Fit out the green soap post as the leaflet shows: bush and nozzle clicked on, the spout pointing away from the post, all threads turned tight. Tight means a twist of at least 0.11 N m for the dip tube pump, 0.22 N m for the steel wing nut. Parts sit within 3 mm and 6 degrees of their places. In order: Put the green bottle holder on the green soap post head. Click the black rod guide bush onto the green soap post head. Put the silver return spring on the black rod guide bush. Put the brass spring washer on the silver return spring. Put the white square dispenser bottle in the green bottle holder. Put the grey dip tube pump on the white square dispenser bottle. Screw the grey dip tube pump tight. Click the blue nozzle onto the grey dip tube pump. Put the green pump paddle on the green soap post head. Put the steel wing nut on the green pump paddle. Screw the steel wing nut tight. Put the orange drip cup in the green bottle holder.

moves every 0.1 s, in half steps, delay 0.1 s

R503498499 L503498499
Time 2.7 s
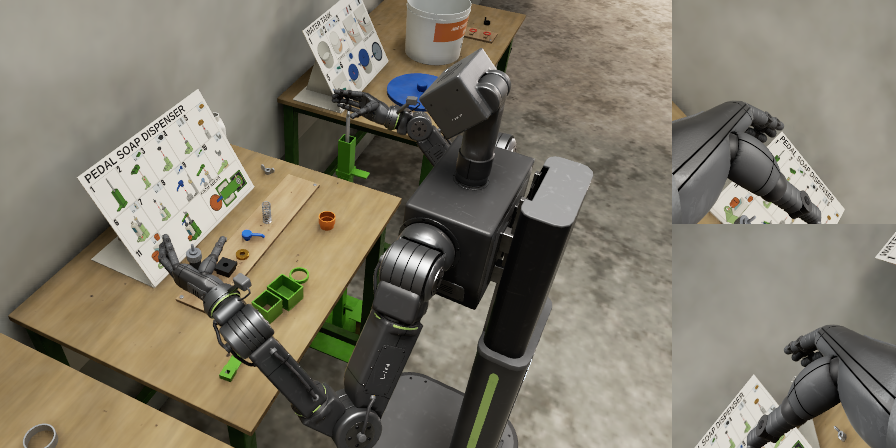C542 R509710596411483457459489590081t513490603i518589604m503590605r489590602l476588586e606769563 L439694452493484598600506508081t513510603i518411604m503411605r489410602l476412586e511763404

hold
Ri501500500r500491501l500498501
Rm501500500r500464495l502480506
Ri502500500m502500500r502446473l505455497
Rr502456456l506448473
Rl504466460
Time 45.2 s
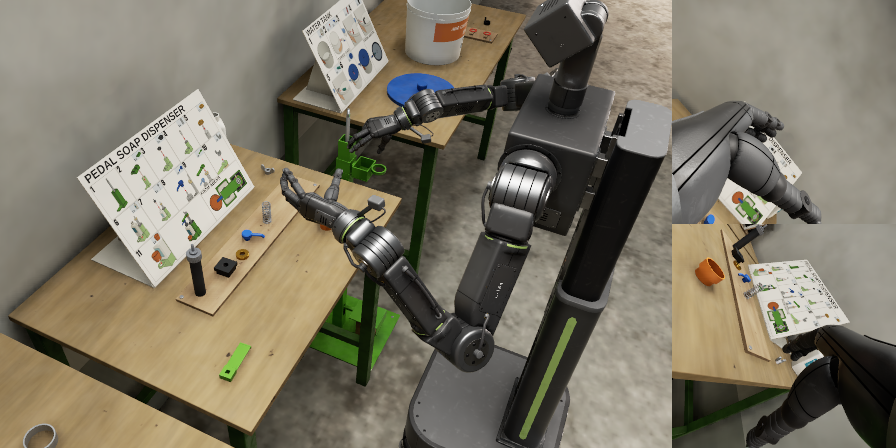C542 R525749602453588511418462458081t513490603i520589604m505589605r491534555l482533550e633723637 L491678481487484598599506514081t513510603i518411604m503411605r489410602l476412586e566747438

R434456475467538509500
R428464481467538507500
R423470487466536504500
R419476494465536501500
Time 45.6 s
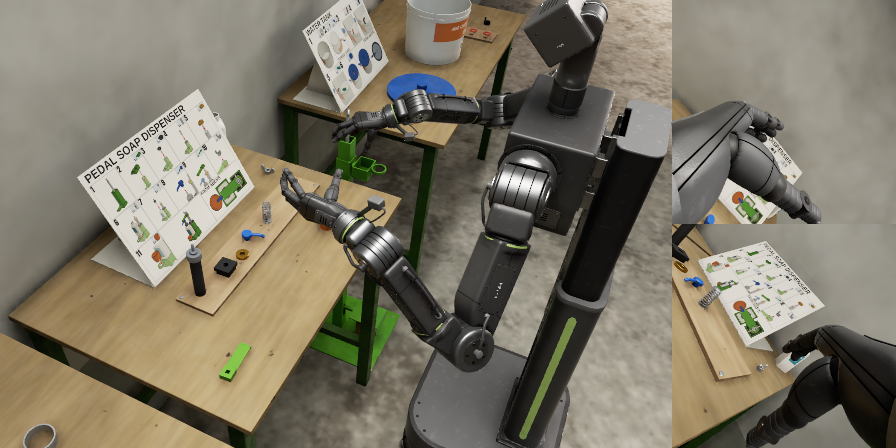C542 R513741598451587504413451488081t513490603i520589604m505589605r491534555l482533550e622733629 L491678481487484598599506514081t513510603i518411604m503411605r489410602l476412586e566747438

R414482498464536498500
R409486504465536497500
R404490508465536497500
R406494509467536498500
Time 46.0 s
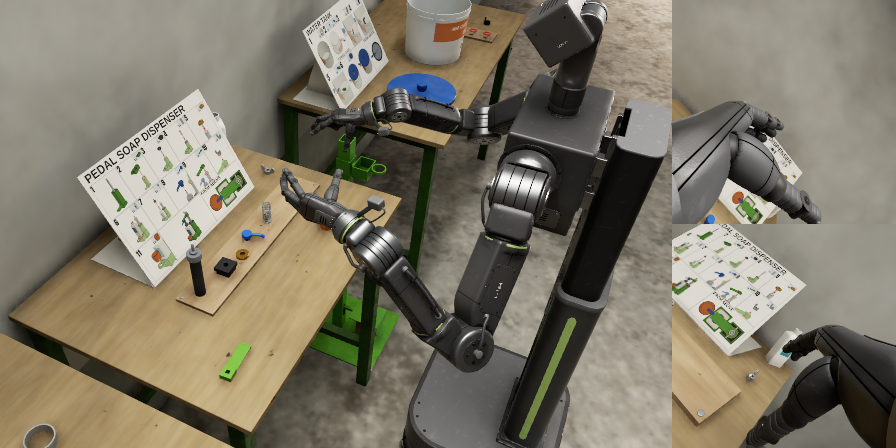C542 R498738597452587496413453516081t513490603i520589604m505589605r491534555l482533550e608738619 L491678481487484598599506514081t513510603i518411604m503411605r489410602l476412586e567747438

R413498509470534497500
R429498508474528497500
R445498508480522498500
R467498507488514500500
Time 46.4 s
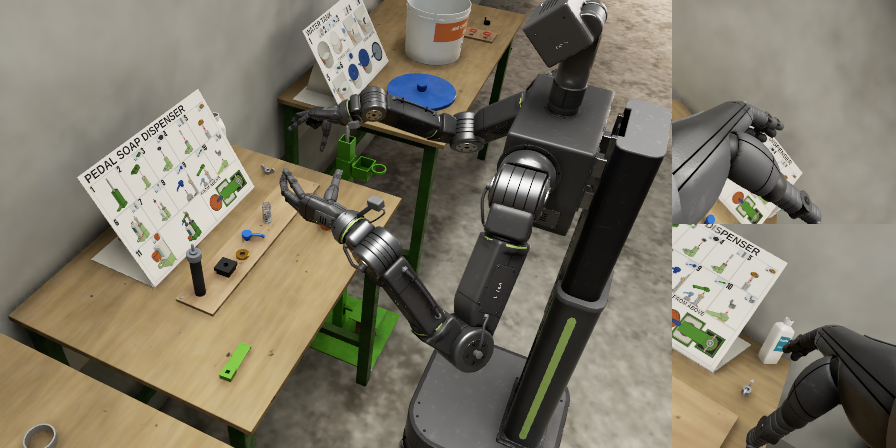C542 R484737599452587489417459539081t513490603i520589604m505589605r491534555l482533550e595737609 L491678481487484598599506514081t513510603i518411604m503411605r489410602l476412586e567747438

R482498504
R495498502
hold
hold
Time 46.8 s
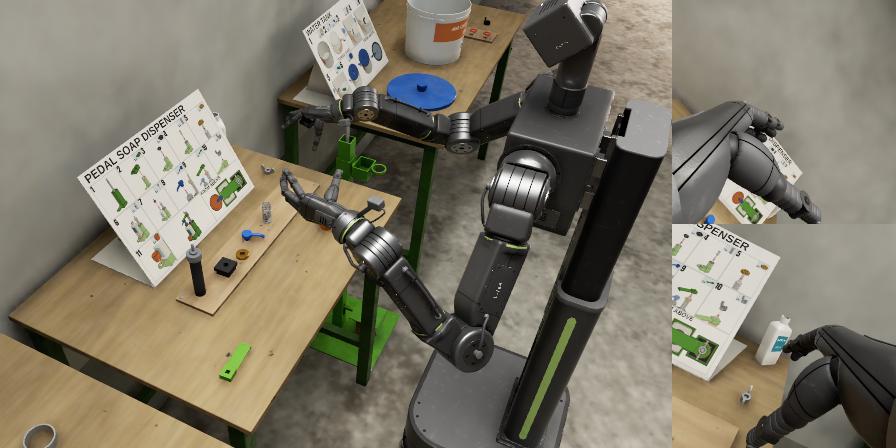C542 R480737599451587488419461544081t513490603i520589604m505589605r491534555l482533550e591736606 L491678481487484598599506514081t513510603i518411604m503411605r489410602l476412586e567747438

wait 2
R503500502
hold
R504500505
hold
R503500502
hold
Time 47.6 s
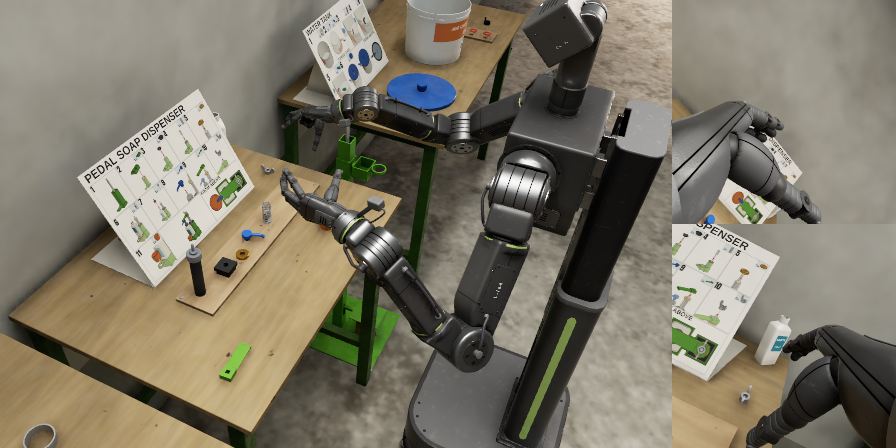C542 R481737600451587488419461544081t513490603i520589604m505589605r491534555l482533550e591736606 L491678481487484598599506514081t513510603i518411604m503411605r489410602l476412586e567747438

hold
B500501501
B501507509
B503519525
B505533542
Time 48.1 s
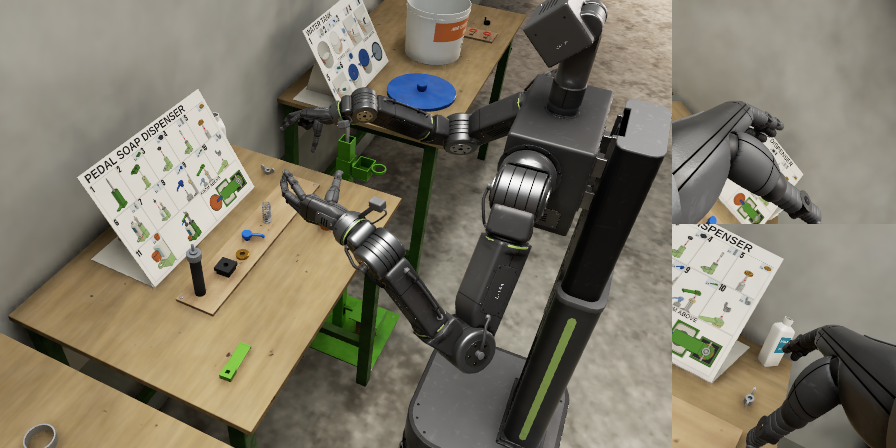C542 R479738596451586487418461542081t513490603i520589604m505589605r491534555l482533550e589736605 L492678478485484598599506516081t513510603i518411604m503411605r489410602l476412586e567747437

B507543555
B508550563
B507552567
B507550565
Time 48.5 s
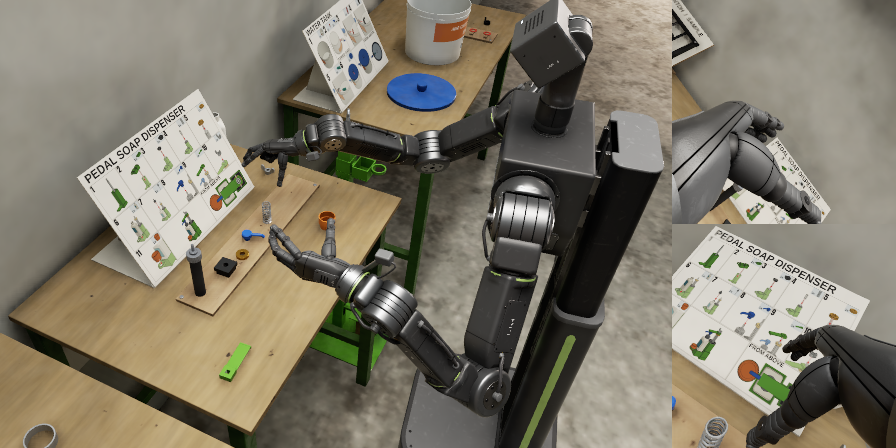C542 R456738553455587479412461528081t513490603i520589604m505589605r491534555l482533550e567736583 L488679439469484594595506532081t513510603i518411604m503411605r489410602l476412586e570747414

B506544557
B505534543
B503521527
hold
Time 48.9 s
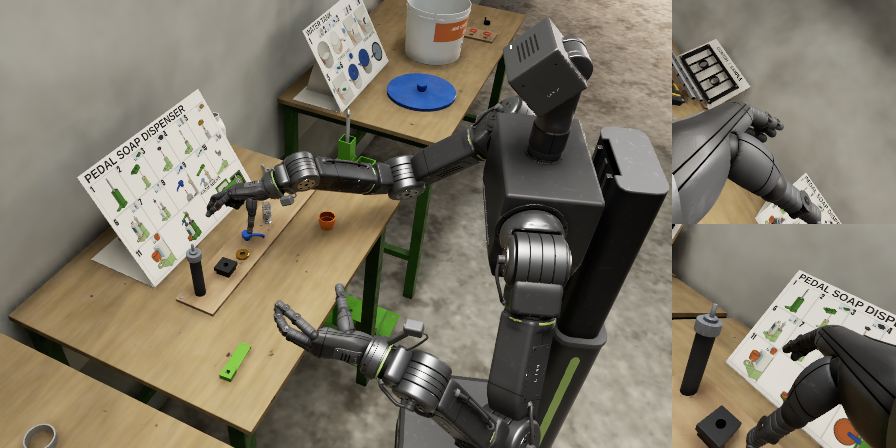C542 R444738514458587474409461515081t513490603i520589604m505589605r491534555l482533550e547736557 L492679405456484588589506545081t513510603i518411604m503411605r489410602l476412586e578747390

hold
hold
hold
hold
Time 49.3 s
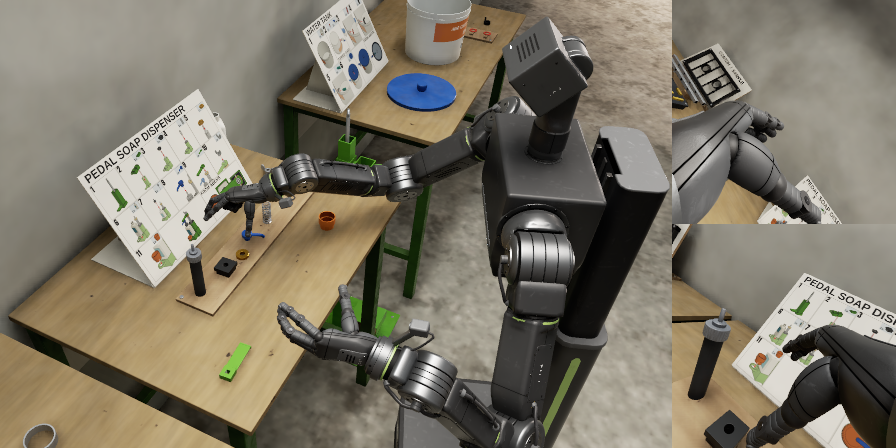C542 R443738511458587472409461514081t513490603i520589604m505589605r491534555l482533550e545736554 L494678404455484588588506547081t513510603i518411604m503411605r489410602l476412586e579747387

hold
hold
hold
hold
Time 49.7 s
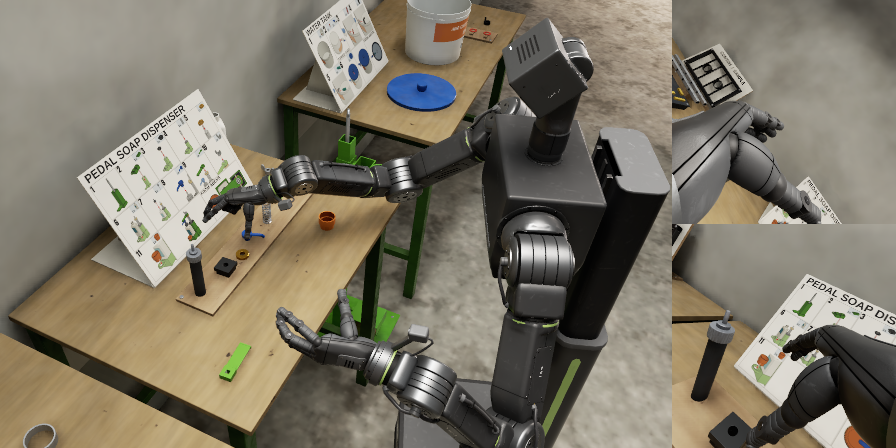C542 R443738510458587473409461514081t513490603i520589604m505589605r491534555l482533550e545736553 L493678402455484588588506547081t513510603i518411604m503411605r489410602l476412586e579747388

hold
hold
R502504501498504495500t500508501i500494501m500497500
R502510501495508488500t500514501i500489501m500491500e491490500
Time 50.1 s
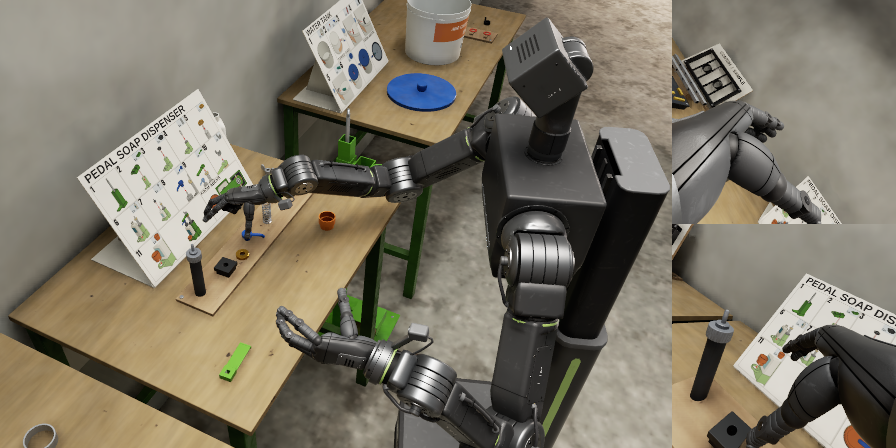C542 R443738510458587473409461514081t513490603i520589604m505589605r491534555l482533550e545736553 L493678402455484588588506547081t513510603i518411604m503411605r489410602l476412586e579747388

R501520503491514479500t499513501i500487501m500489500e484482500
R499526502488518473500t499505500i500494500m500489500e477474501
R499534502486522467500t500503500i500497500m500495500e473470499
R499534502485524464500t500502500i500498500m500495500e471466495
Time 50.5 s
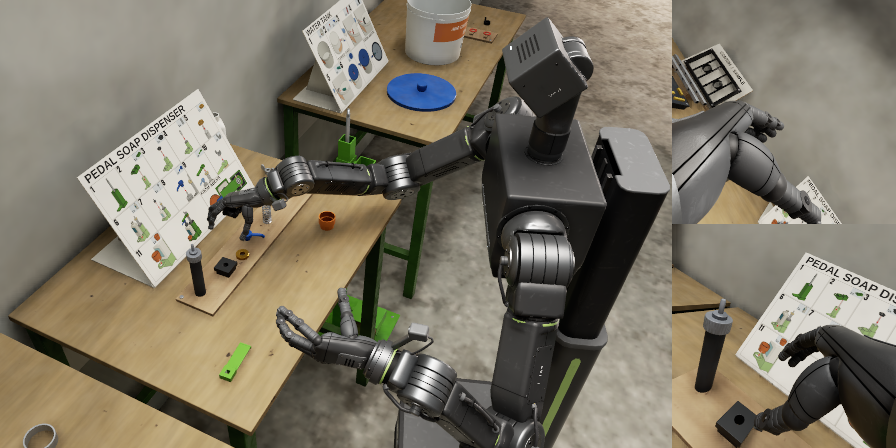C542 R443741510465589471407470521061t513503605i520576606m505578605r491534555l482533550e543734553 L493678402455484588588506547081t513510603i518411604m503411605r489410602l476412586e579747388

R501534503487524465500t500509500m500498500l500500499e471464495
R501530503488522468500t500501500i500499500l501500500e472464496
R501524503491518475500t500505500i500498500m500497500e476468498
R501516503492514482500t500497500i500499500m501499500e482476499
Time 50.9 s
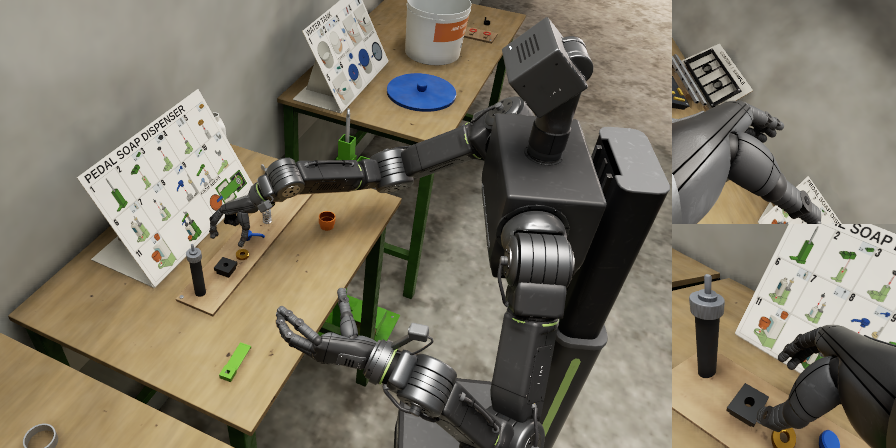C542 R443747510480592467407493536054t513508605i520574606m505574605r491534555l482533550e538729553 L493678402455484588588506547081t513510603i518411604m503411605r489410602l476412586e579747388

hold
R503502504498504495500
Rm500501500
hold
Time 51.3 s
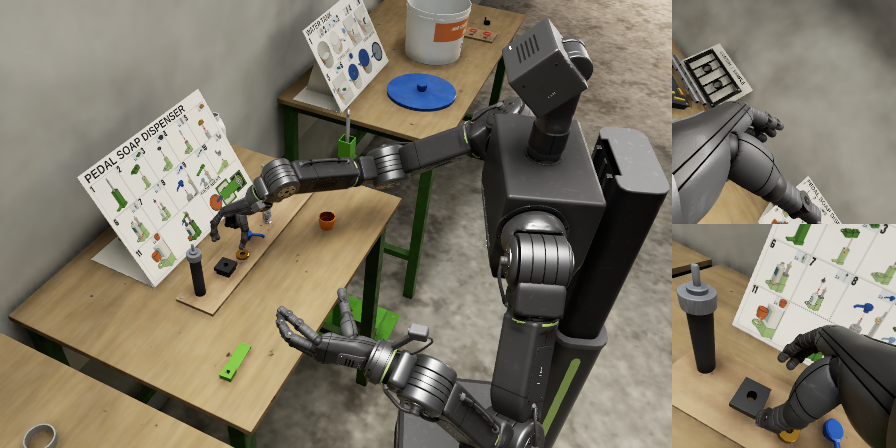C542 R443749510484593466409499541055t512506605i520573606m506573605r492534555l483533550e536726553 L493678402455484588588506547081t513510603i518411604m503411605r489410602l476412586e579747388

hold
R498518495e497496498
R495536488e496494495
R492554482e496498486
R491560479
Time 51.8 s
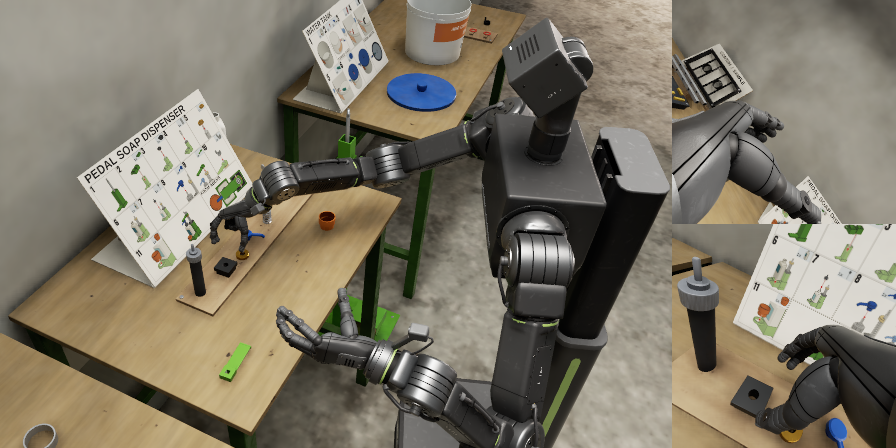C542 R443752509484593466409500541055t512506605i520573606m506574605r492534555l483533550e536725553 L493678402455484588588506547081t513510603i518411604m503411605r489410602l476412586e579747388

R493558480
R495548484
R497530489
hold
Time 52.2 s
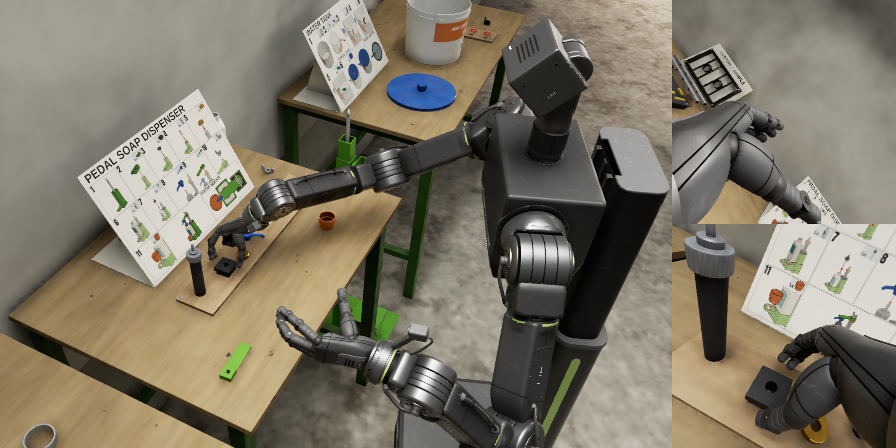C542 R441761506485593466409500541055t512506605i520573606m505574605r492534555l483533550e535726549 L493678402455484588588506547081t513510603i518411604m503411605r489410602l476412586e579747388

hold
hold
hold
Rt500502500i500499500m500497500
Rt500504500i500496500m500495500
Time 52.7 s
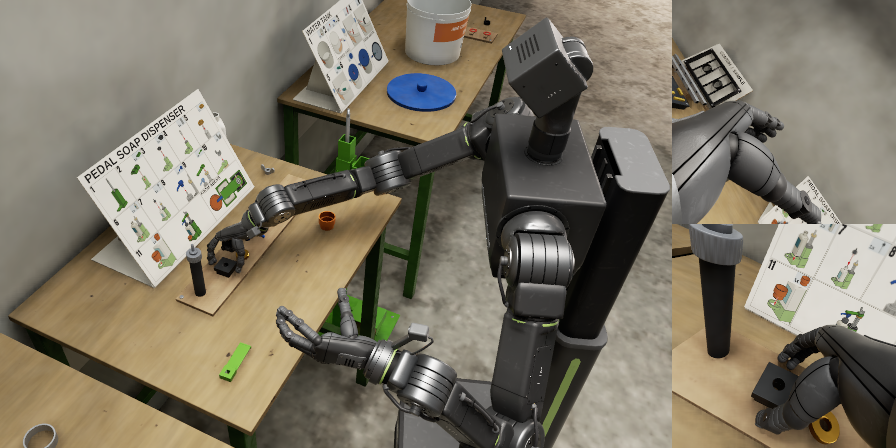C542 R440763505484593466409499541055t512506605i520573606m505574605r492534555l483533550e535727548 L493678402455484588588506547081t513510603i518411604m503411605r489410602l476412586e579747388

Rm500495500
Rt500504500i500496500m500495500
Rt500504500i500496500m500495500
Rt500504500i500496500m500495500
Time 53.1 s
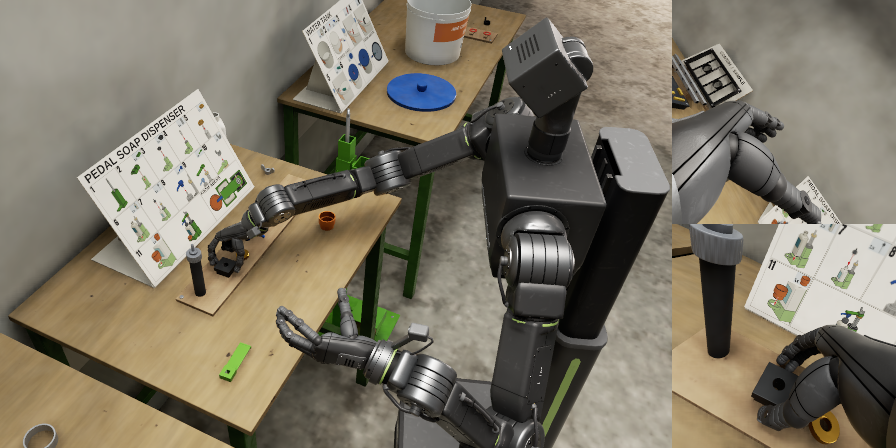C542 R440763505484593466409499541047t513509605i520569606m505568606r492534555l483533550e535727548 L493678402455484588588506547081t513510603i518411604m503411605r489410602l476412586e579747388

Rt500504500i500495500m500495500
Rt500504500i500495500m500494500
Rt500504500i500494500m500494500
Rt500499500i500494500m500500499
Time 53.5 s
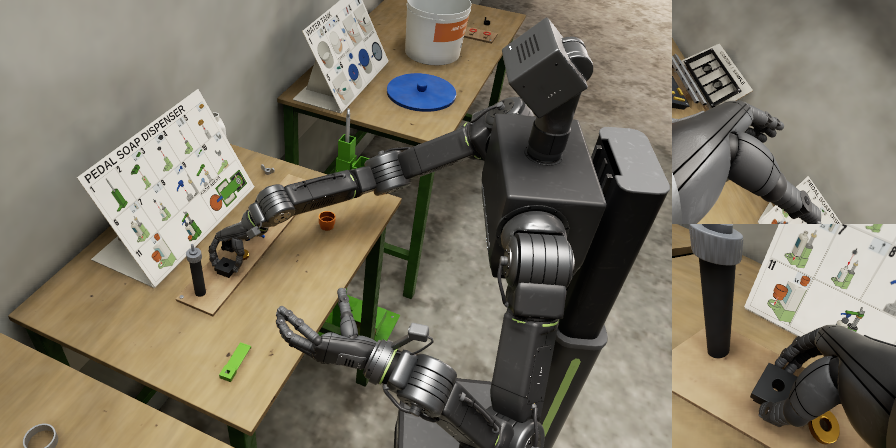C542 R440763505484593466409499541038t513513605i520564606m505563606r492534555l483533550e535727548 L493678402455484588588506547081t513510603i518411604m503411605r489410602l476412586e579747388

Rt500504499i500498499m500497499
Rt501514498i499495499m500494498r500500498l500500499
Rt502523495i499492498m499490497l500500498
Rt502525494i499489497m499488496r500500497
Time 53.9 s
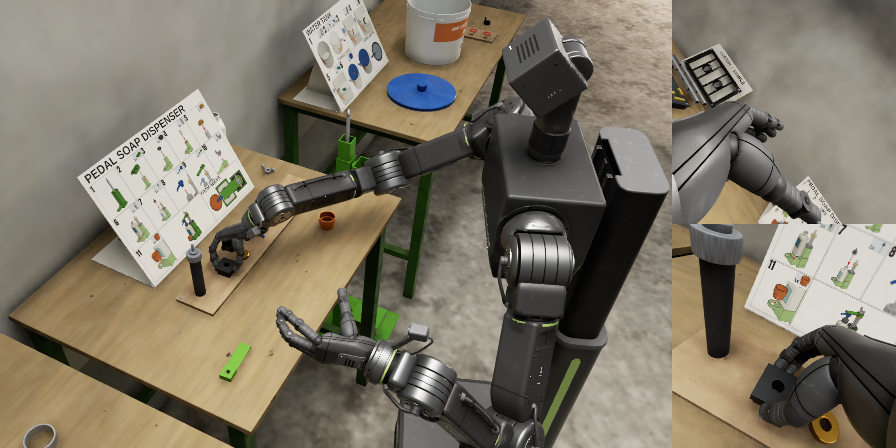C542 R440763505484593466409499541036t513513604i520562605m506562605r492534555l482533549e535727548 L493678402455484588588506547081t513510603i518411604m503411605r489410602l476412586e579747388

R503496502i499488497m499487496l500500498
R504482505r500500498l501500498
R506464510500498500500r500500498
R508452518500496504500r500500498l500500498
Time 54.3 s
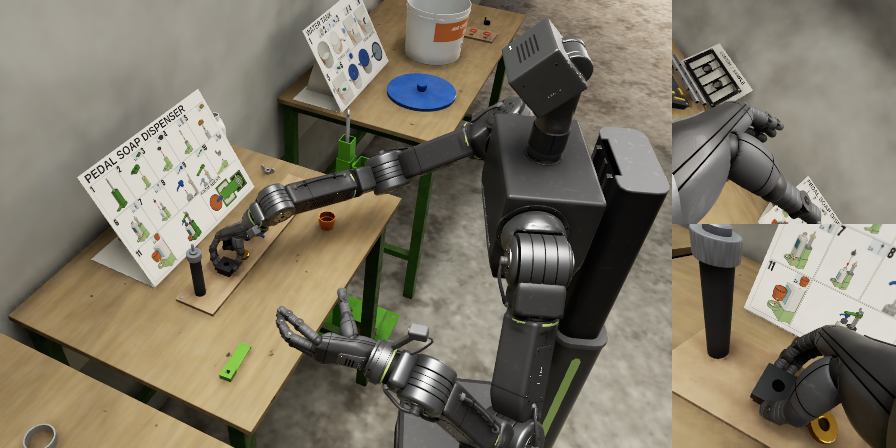C542 R441762505484593466409500541035t513514604i520561605m505561605r492534552l482533547e535727548 L493678402455484588588506547081t513510603i518411604m503411605r489410602l476412586e579747388

R512446532501492507500
R521438553501486514500r500500498l500500498
R527430575502478522500
R533422589502474526500e543496608
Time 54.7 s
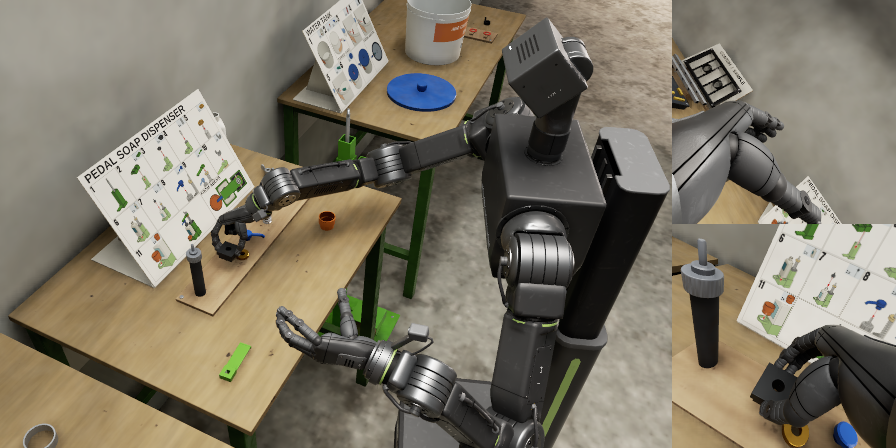C542 R442754509482592466407496537035t513514604i520561605m505561605r492533550l482533545e537726554 L493678402455484588588506547081t513510603i518411604m503411605r489410602l476412586e579747388

R534416595501474528500t501523494r500501498l500501499e545486612
R535418590502474526500e546480603
R532426582502476522500
R526442565502482517500
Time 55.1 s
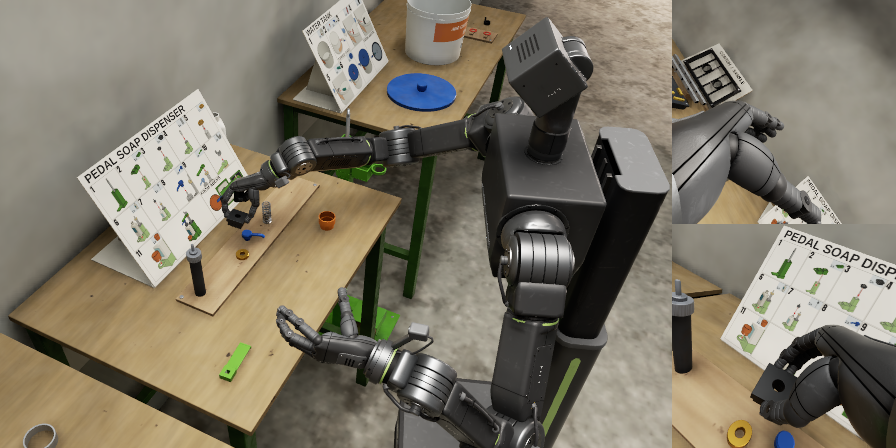C542 R447740525473589464405480522035t513514604i520561605m505561605r492534548l482534544e544725572 L494678402455484588588506547081t513510603i518411604m503411605r489410602l476412586e579747388

R519458547499486513500
R511474529r500501499l500501499
R506486515500496504500
hold
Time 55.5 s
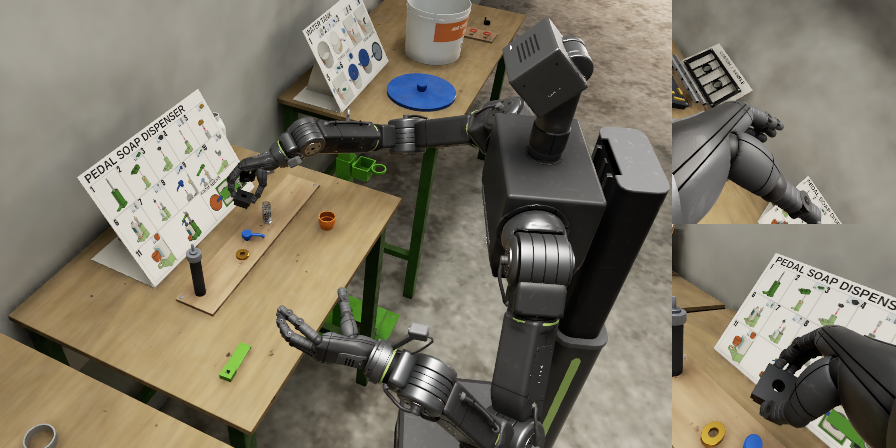C542 R450733532469587462405473515035t513514604i520561605m505561605r492535547l482535543e549723581 L494678402455484588588506547081t513510603i518411604m503411605r489410602l476412586e579747388

hold
hold
B500500499
B501499492
B503496480
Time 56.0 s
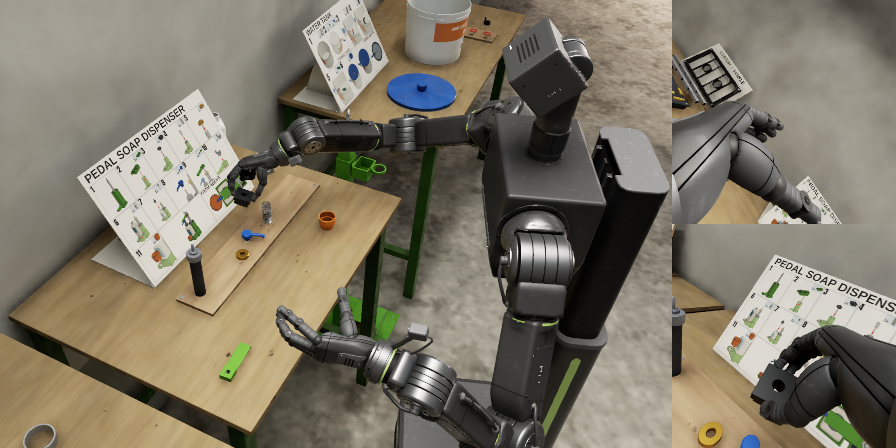C542 R450733533469587463405473515035t513514604i520561605m505561605r492535547l482535543e550723581 L493678403455484588588506546081t513510603i518411604m503411605r489410602l476412586e579747388

B505493465
B506490451
B507488440
B508487433
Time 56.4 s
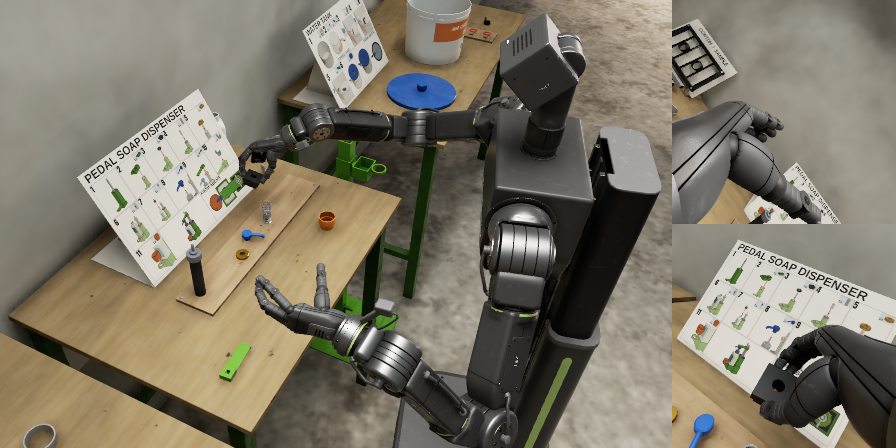C542 R454733550466587466407473524035t513514604i520561605m505561605r492535547l482535543e558723589 L485678416463484592592506538081t513510603i518411604m503411605r489410602l476412586e568747394

B509486428
B509486426
B508486428
B508487433
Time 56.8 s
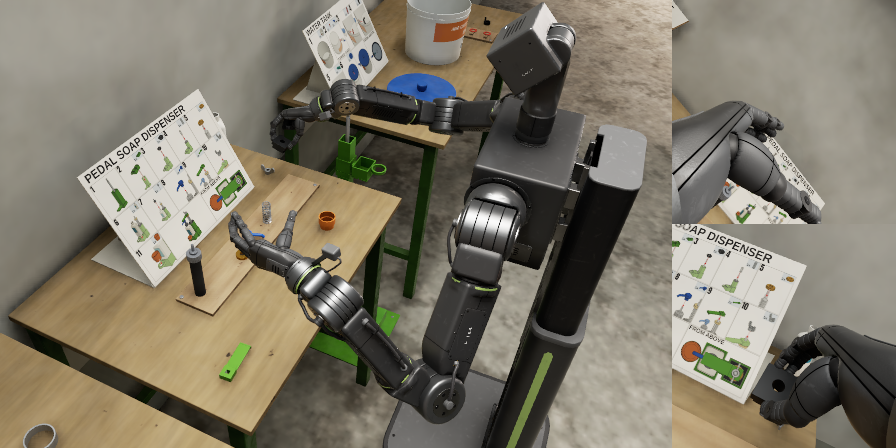C542 R469733588459587474414473543035t513514604i520561605m505561605r492535547l482535543e579723604 L471678451483484597598506518081t513510603i518411604m503411605r489410602l476412586e548747411

B507488441
B506491453
B504493466
B502496480
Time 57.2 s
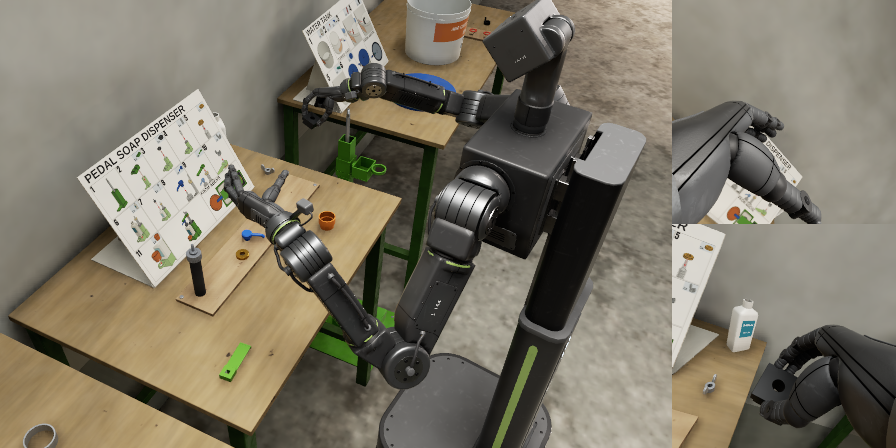C542 R490733619455587481423473558035t513514604i520561605m505561605r492535547l482535543e599723613 L466678484502484599600506499081t513510603i518411604m503411605r489410602l476412586e535747428

hold
hold
hold
hold
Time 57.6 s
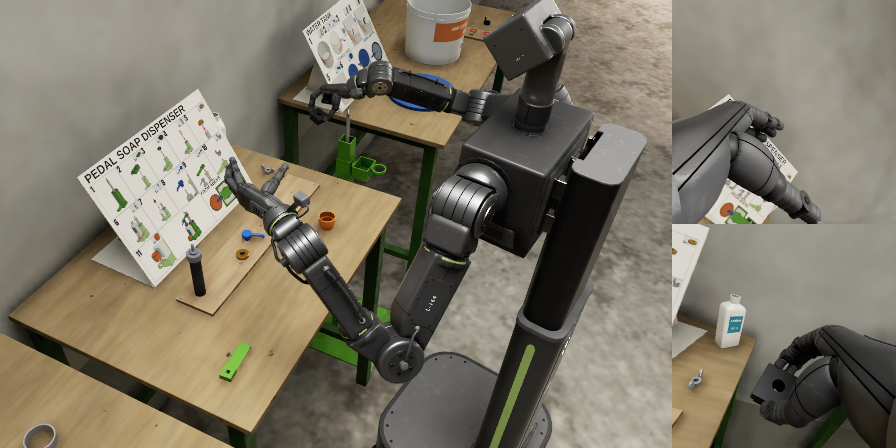C542 R493733621454587483425473560035t513514604i520561605m505561605r492535547l482535543e603723615 L466678487504484599600506497081t513510603i518411604m503411605r489410602l476412586e532747432

hold
hold
hold
Rt500523495m500487496r499501500
hold
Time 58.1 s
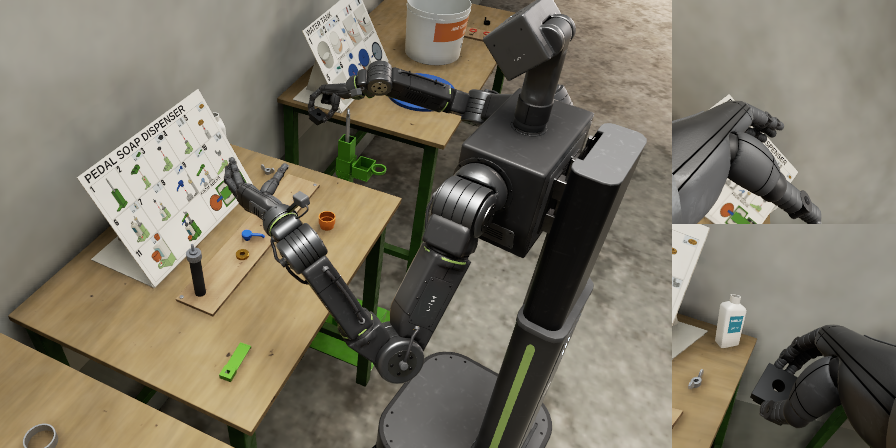C542 R492733622454587483425473560035t513514604i520561605m505561605r492535547l482535543e603723614 L466678487504484599600506497081t513510603i518411604m503411605r489410602l476412586e532747432

hold
hold
R511482509499496497500t502524494
R522462519498492492500
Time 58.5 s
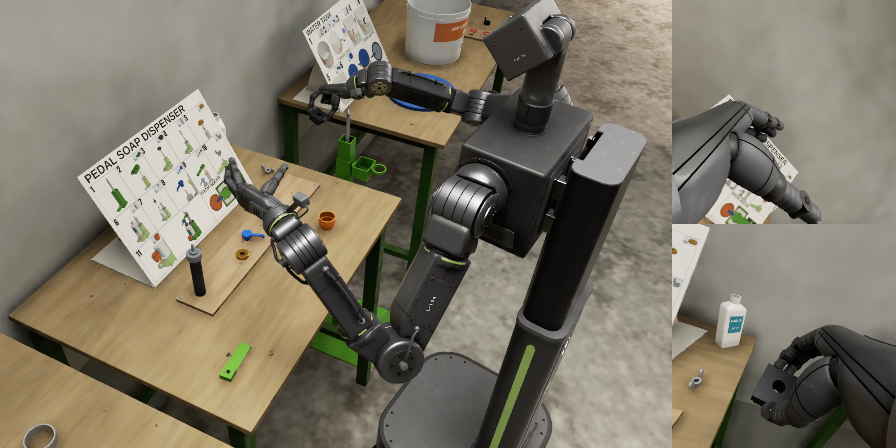C542 R492733622454587483425473560035t511513604i520560605m505561605r491536547l482535543e603723614 L466678487504484599600506497081t513510603i518411604m503411605r489410602l476412586e532747432

R540438538495486484500
R557430554493482476500
R576448572491478470500
R586482580490476469500
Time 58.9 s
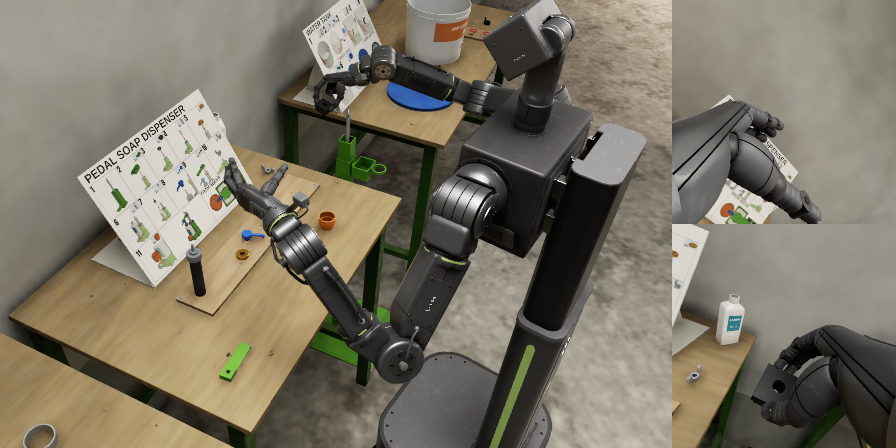C542 R497726626462590478420480556035t511514604i520561605m505561605r491536547l482535543e604716618 L466678487504484599600506497081t513510603i518411604m503411605r489410602l476412586e532747432

R580520574491476472500
R565546559492480477500t504524494
R542554539495486484500
R523550520
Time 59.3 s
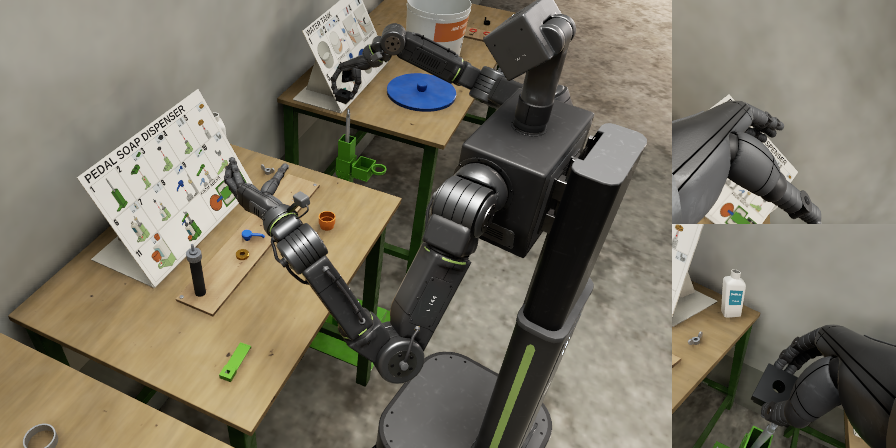C542 R511726638480593470411496545035t511514604i520561605m505561605r491536547l482535543e609710622 L466678487504484599600506497081t513510603i518411604m503411605r489410602l476412586e532747432

R511534509
R506516501
hold
hold
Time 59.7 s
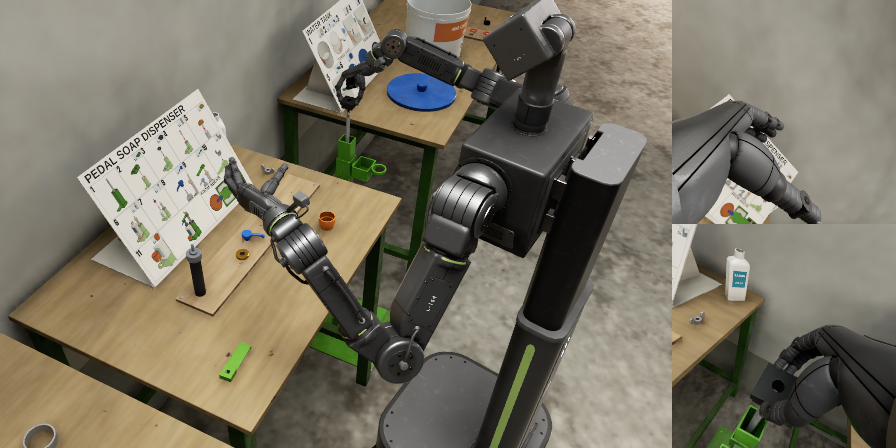C542 R513733641485594468409500542034t513514604i520561605m505561605r491536547l482535543e610712622 L466678487504484599600506497081t513510603i518411604m503411605r489410602l476412586e532747432

hold
hold
hold
R501498498
R499498497
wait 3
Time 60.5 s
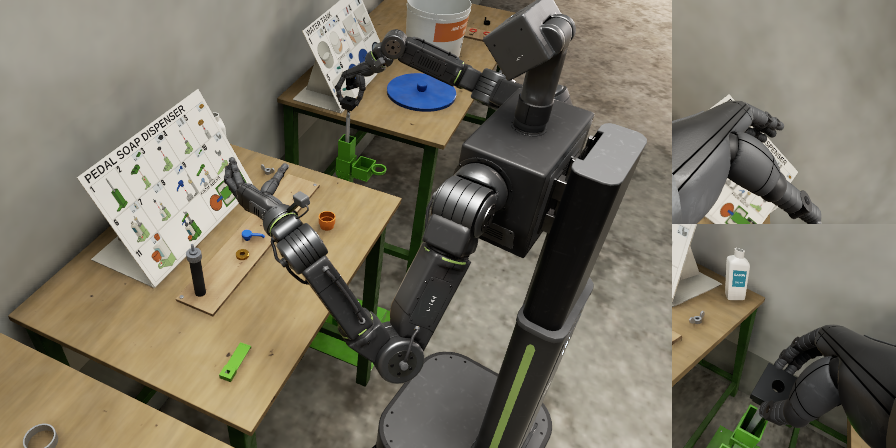C542 R513733641485594468410500543034t513514604i520561605m505561605r491536547l482535543e610712621 L466678487504484599600506497081t513510603i518411604m503411605r489410602l476412586e532747432

R503514499
R503530499
R503542499
R503542499
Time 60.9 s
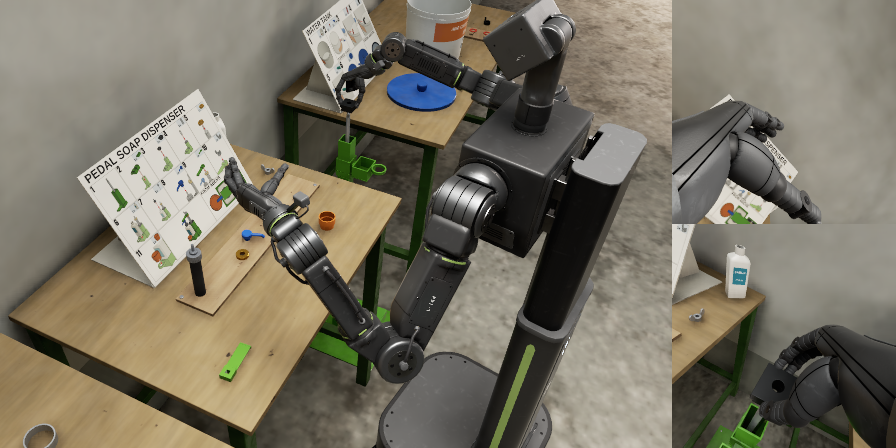C542 R513736641485594468409500543034t513514604i520561605m505561605r491536547l482535543e610712621 L466678487504484599600506497081t513510603i518411604m503411605r489410602l476412586e532747432

R503532499
R501520498
R502514497
R502510497
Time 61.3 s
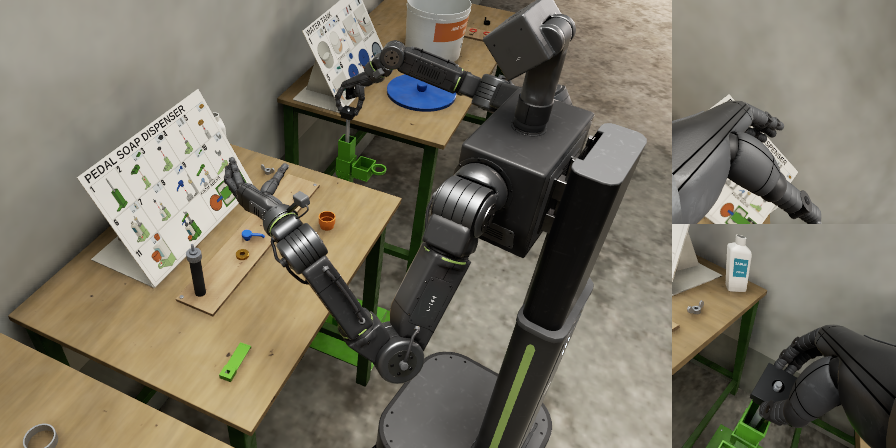C542 R513741641485594468410500543034t513514604i520561605m505561605r491536547l482535543e610715620 L466678487504484599600506497081t513510603i518411604m503411605r489410602l476412586e532747432

R503508499
hold
hold
hold
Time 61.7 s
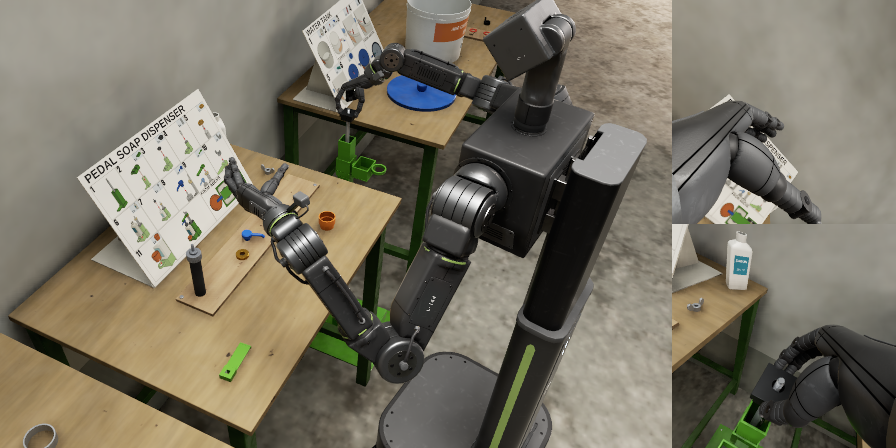C542 R513743641485594468410500543034t513514604i520561605m505561605r491536547l482535543e611715620 L466678487504484599600506497081t513510603i518411604m503411605r489410602l476412586e532747432

R501506498
R501516498
R503530499501502498500
R503542499
R503556499
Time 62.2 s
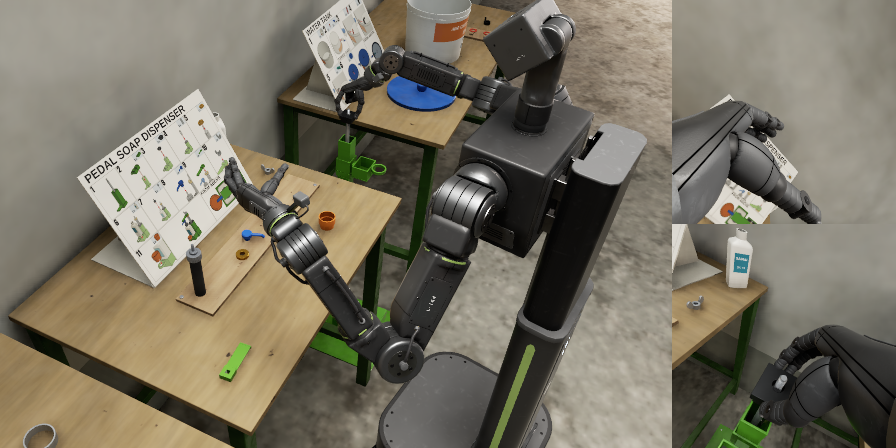C542 R513744641485594468410500543034t513514604i520561605m505561605r491536547l482535543e611716620 L466678487504484599600506497081t513510603i518411604m503411605r489410602l476412586e532747432

R503562499500500500500
R503560499
R503550499
R503534499t501524494i498489498m500487495
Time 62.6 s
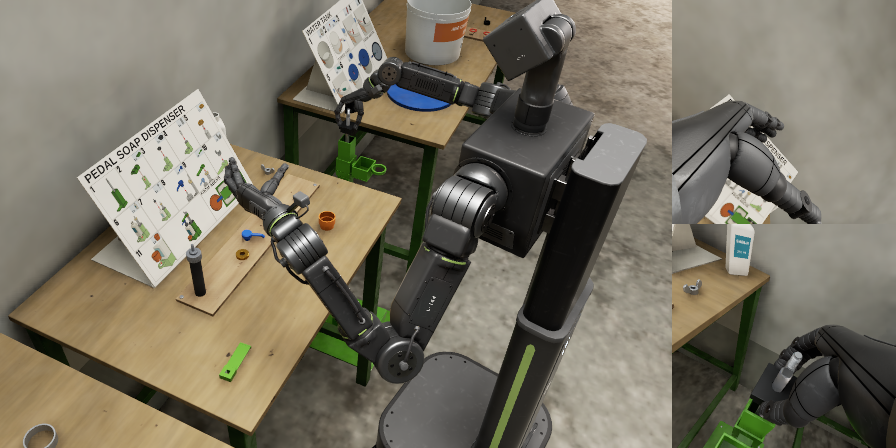C542 R513753641486594469410501543034t513514604i520561605m505561605r491536547l482535543e610720618 L466678487504484599600506497081t513510603i518411604m503411605r489410602l476412586e532747432

hold
hold
hold
hold
